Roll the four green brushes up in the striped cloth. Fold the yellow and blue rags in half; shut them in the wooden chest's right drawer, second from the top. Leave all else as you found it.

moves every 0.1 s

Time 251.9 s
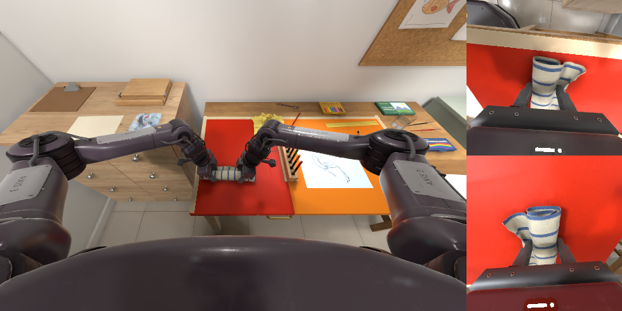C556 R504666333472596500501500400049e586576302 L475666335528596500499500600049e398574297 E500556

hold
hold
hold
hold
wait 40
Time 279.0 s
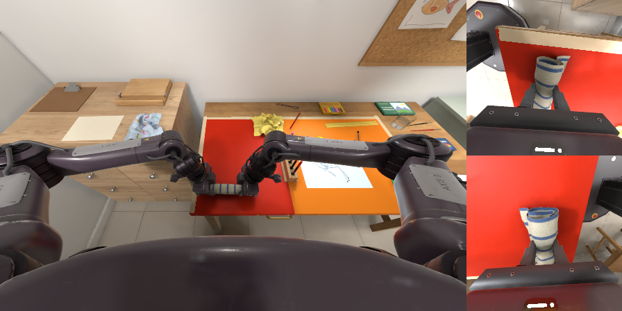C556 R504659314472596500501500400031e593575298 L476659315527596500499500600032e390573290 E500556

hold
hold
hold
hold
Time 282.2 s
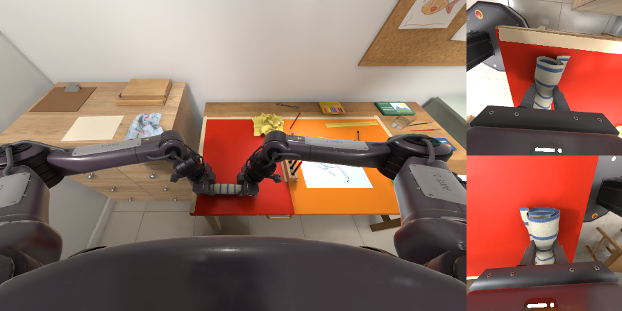C556 R504659314472596500501500400031e593575298 L476659315527596500499500600032e390573290 E500556

hold
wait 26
R500499495 L500499496
R500499491 L500499492
R500499487 L500499487
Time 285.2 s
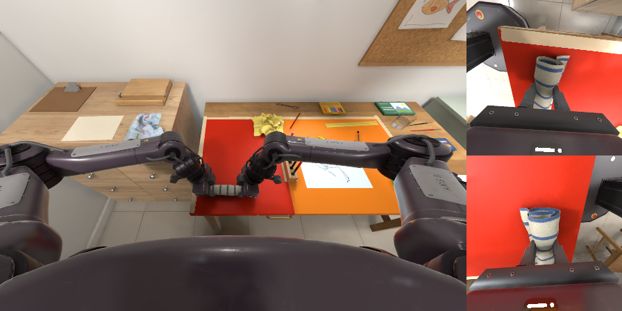C556 R504659312472596500501500400031e593575298 L476659313527596500499500600032e389573290 E500556

R500499484500499499500 L501499484e496498498
R501499480 L501499480
R500498476 L501499476
R500499475 L500499475
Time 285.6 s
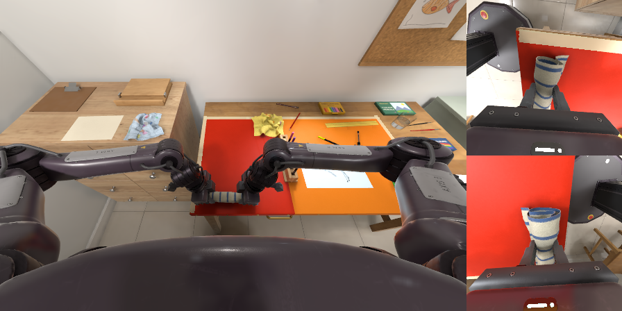C556 R504659304473596500501500400031e594576297 L476659305527596500499500600032e388573288 E500556

R500500475 L500499475
R500501475 L501500475
R500501475e501502499 L501501475
R500502475 L501502475
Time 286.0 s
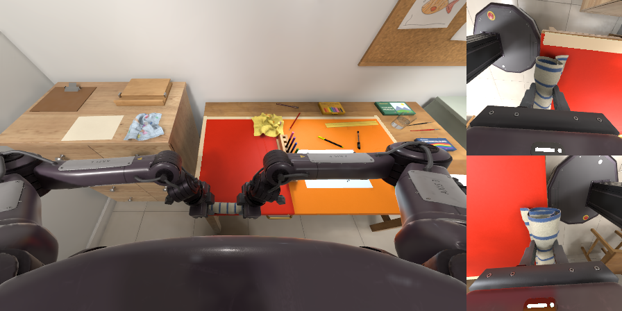C556 R504659293473596500502500400031e595578296 L476659294527596500499500600032e386575285 E500556

R500502475 L500503476
R500505476 L500505477
R500507479 L501507479
R500507483 L501507483
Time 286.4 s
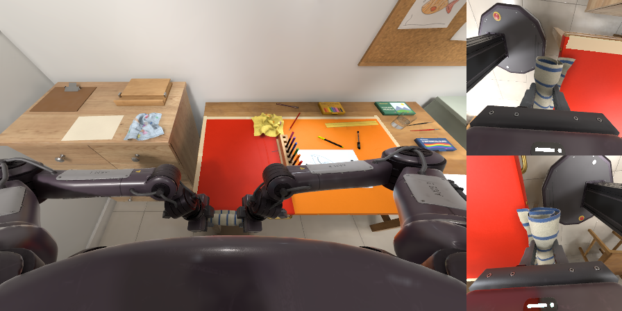C556 R504661283473596500502500400031e595581295 L476662284527596500499500600032e385578283 E500556

R500507487 L500506487
R500507491 L500506491
R501506494 L500506495
R501503497
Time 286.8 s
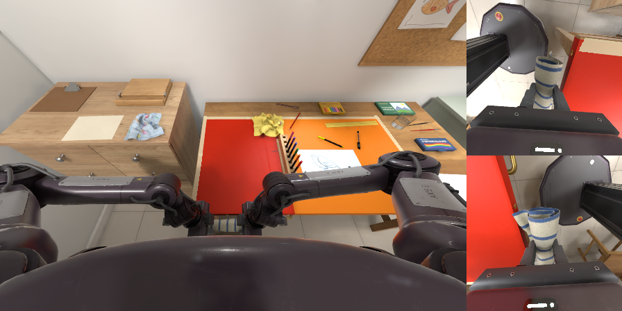C556 R504665279473596500502500400031e595584293 L476665280527596500499500600032e384580281 E500556

L500501499
Le500498502
hold
hold
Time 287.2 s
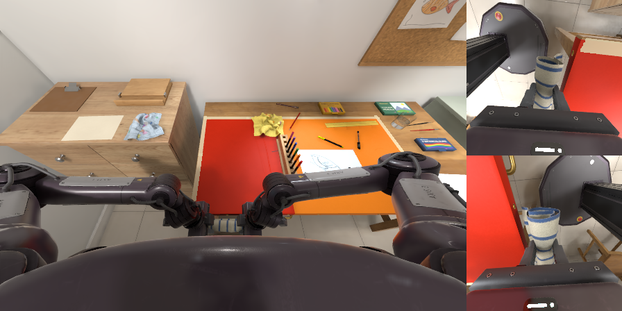C556 R504665279473596500501500400031e595584293 L476665280527596500499500600032e384579281 E500556

hold
hold
hold
hold
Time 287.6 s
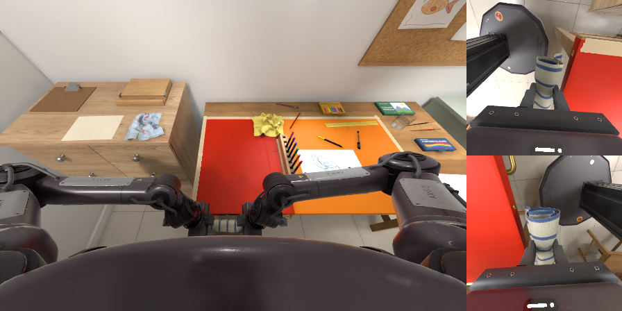C556 R504665279473596500501500400031e595584293 L476665280527596500499500600032e384579281 E500556

hold
hold
hold
hold
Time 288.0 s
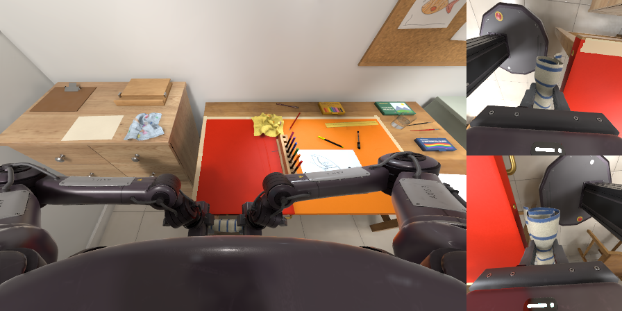C556 R504665279473596500501500400031e595584293 L476665280527596500499500600032e384579281 E500556

hold
hold
hold
hold
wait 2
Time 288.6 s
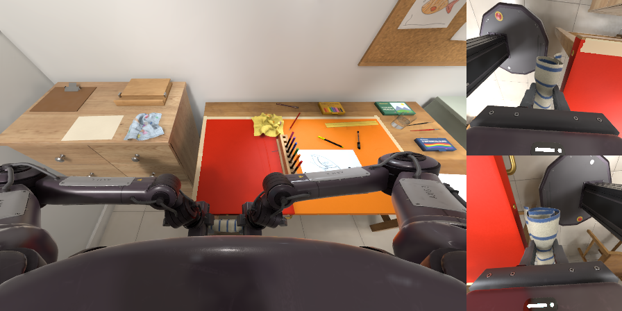C556 R504665279473596500501500400031e595584293 L476665280527596500499500600032e384579281 E500556

hold
hold
hold
hold
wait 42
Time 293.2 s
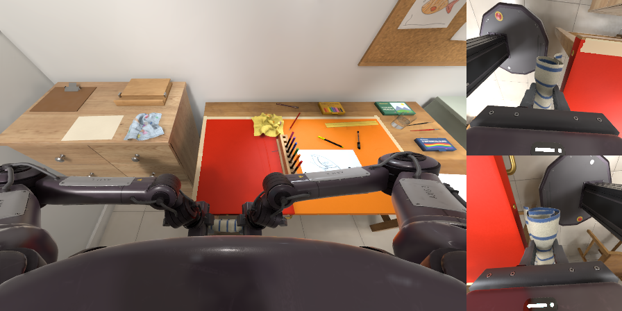C556 R504665279473596500502500400031e595584293 L476665280527596500499500600032e384579281 E500556

hold
hold
hold
hold
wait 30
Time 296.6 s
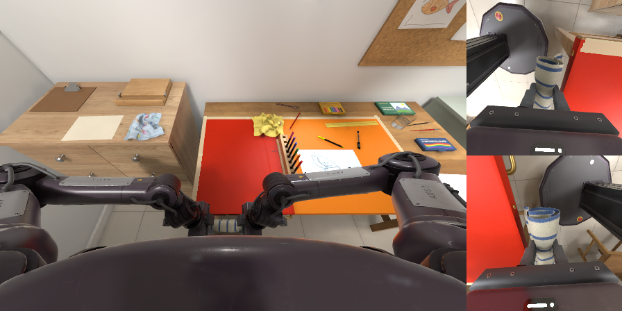C556 R504665279473596500502500400031e595584293 L476665280527596500499500600032e384579281 E500556

hold
hold
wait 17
R500500501 L500499501
R500500503 L500499504
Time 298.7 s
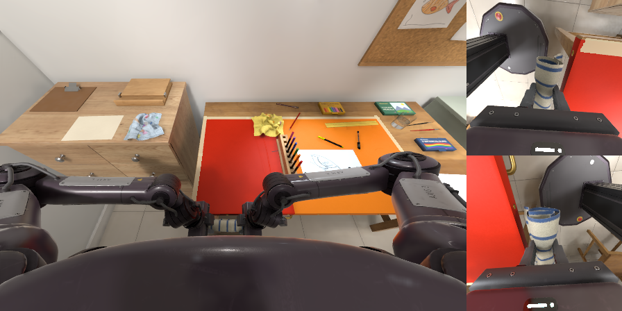C556 R504665280473596500502500400031e595584293 L476665280527596500499500600032e384579282 E500556

R500499506 L500500507
R500499508 L500500508501500499500
R501500511 L501500510
R501501513500501500500 L500500513
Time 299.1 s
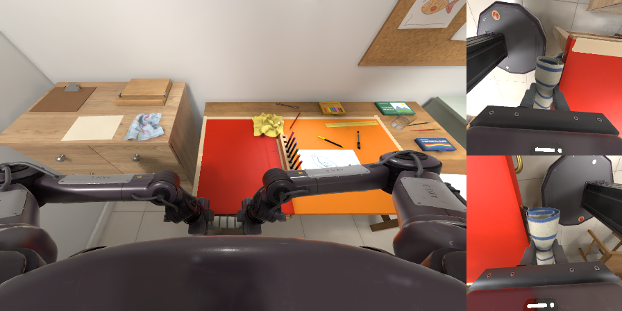C556 R504665284473596500502500400031e595583294 L476665284528596501499500600032e384579282 E500556

R500500513 L500500514
R500500514 L500500514
R500500514e500494504 L500500513
R500500513 L500499513
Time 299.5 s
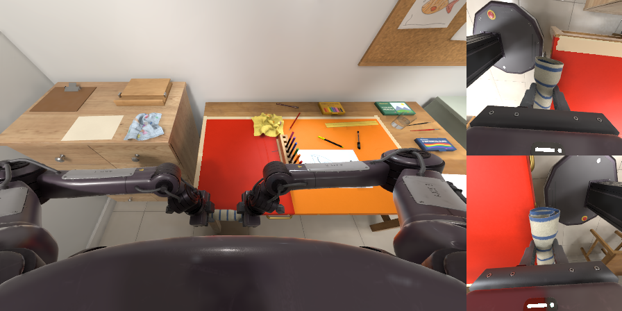C556 R504665290473596500501500400031e595581294 L476665291528596501499499600032e385578283 E500556

R500500512 L500499513
R500499513 L500500513
R500499513 L500500513
R500500513 L500500514
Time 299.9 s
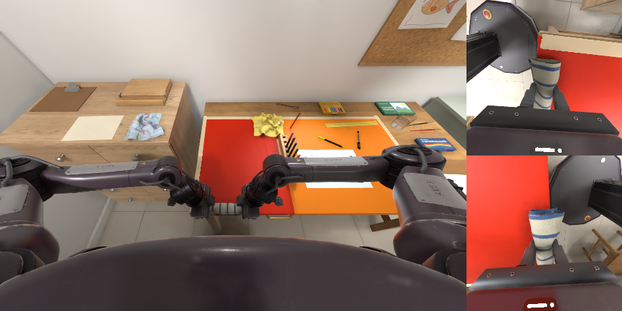C556 R504665296473596500501500400031e595580295 L476665297528596501499500600032e386577284 E500556

R500500514 L500500514e505496507
R500500513 L500499514
R501500513 L500499513
R501500513 L500500513
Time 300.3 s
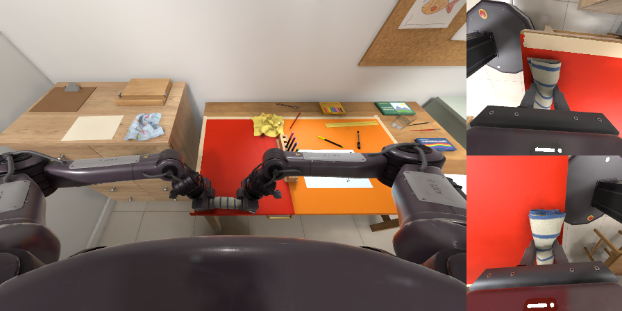C556 R504666303473596500501500400031e594579296 L476665303528596501499500600032e387576287 E500556

R500500513 L500500513
R500499514 L500500514
R500499514 L500500514
R500500513 L500499513
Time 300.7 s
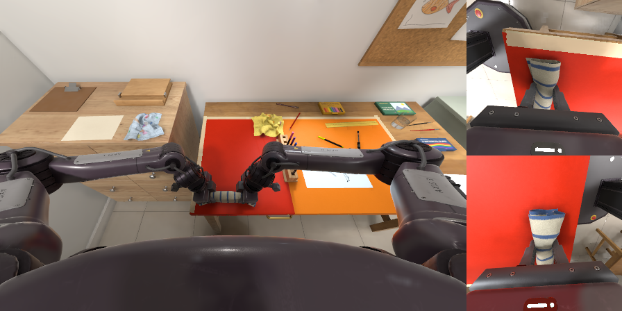C556 R503666309473596500501500400031e593579297 L476666310528596501499500600032e389576288 E500556

R501500511 L500499511
R501500509 L500500509
R500500506 L500500507
R500500504 L500500504
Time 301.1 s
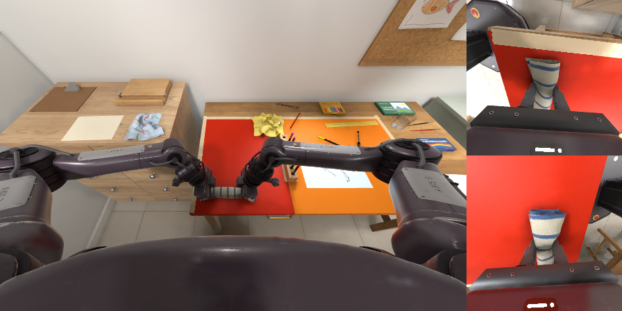C556 R503666313473596500501500400031e592578298 L476666314528596501499500600032e390576289 E500556

L500500502
hold
hold
hold
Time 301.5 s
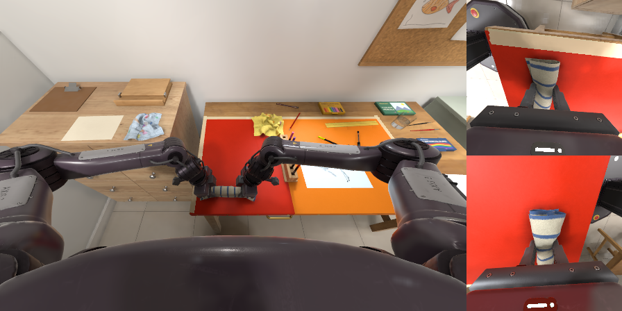C556 R503666314473596500501500400031e592578298 L476666315528596501499499600032e390576290 E500556

hold
hold
hold
hold
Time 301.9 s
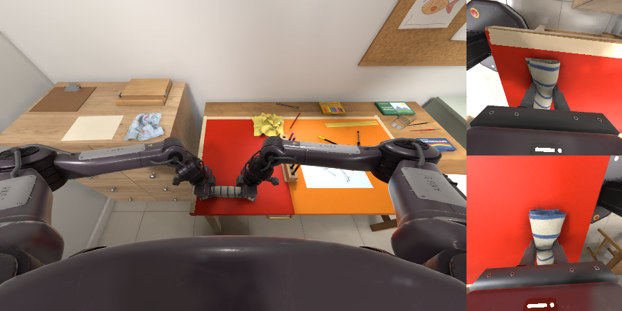C556 R503666314473596500501500400031e592578298 L476666315528596501499499600032e390576290 E500556

hold
hold
hold
hold
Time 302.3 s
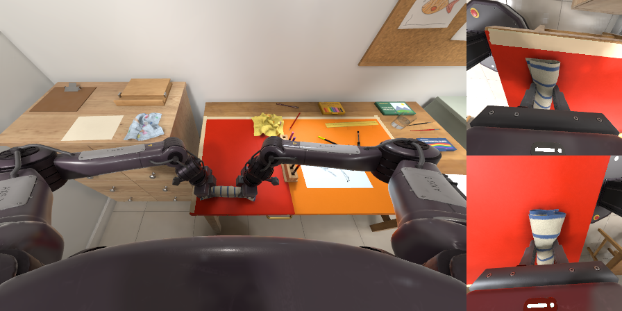C556 R503666314473596500501500400031e592578298 L476666315528596501499499600032e390576290 E500556

hold
hold
hold
hold
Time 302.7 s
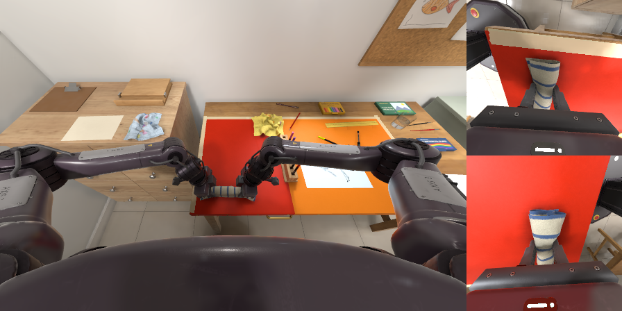C556 R503666314473596500501500400031e592578298 L476666315528596501499500600032e390576290 E500556

hold
hold
hold
hold
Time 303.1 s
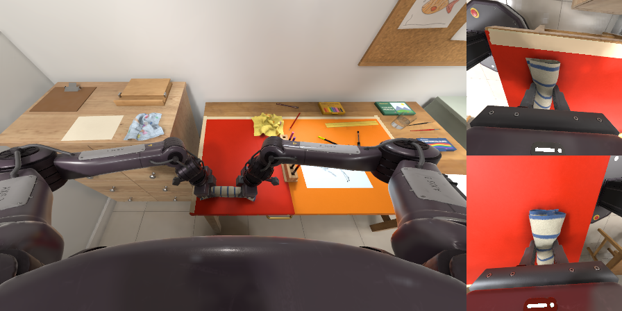C556 R503666314473596500501500400031e592578298 L476666315528596501499499600032e390576290 E500556

hold
hold
hold
hold
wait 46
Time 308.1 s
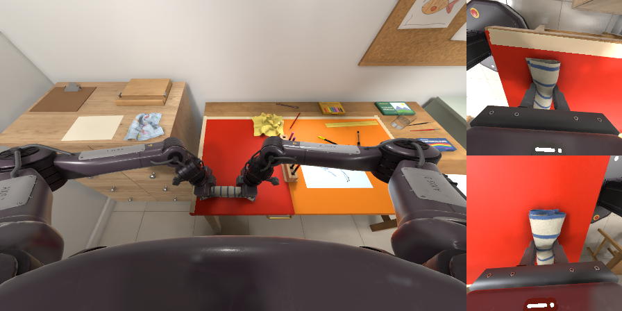C556 R503666314473596500501500400031e592578298 L476666315528596501499499600032e390576290 E500556

hold
hold
hold
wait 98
R500499503e498496503 L500499503
